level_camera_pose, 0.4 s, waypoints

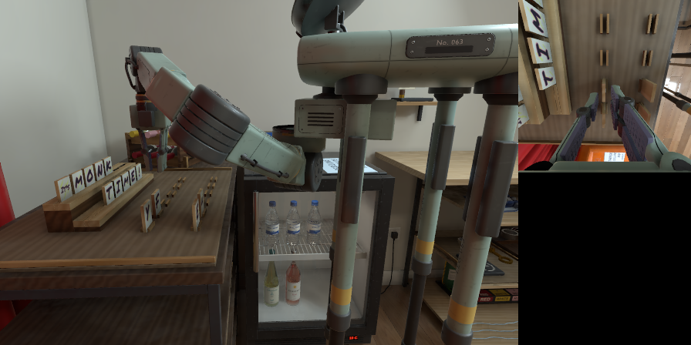R -267 174 729, -1 100 0, 100 1 5, 20. Base. Camera 1200, 0 26 97, 100 0 0
R433543432499600500600501505020 B500500500

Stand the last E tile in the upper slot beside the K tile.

R462553411500600500600500505020
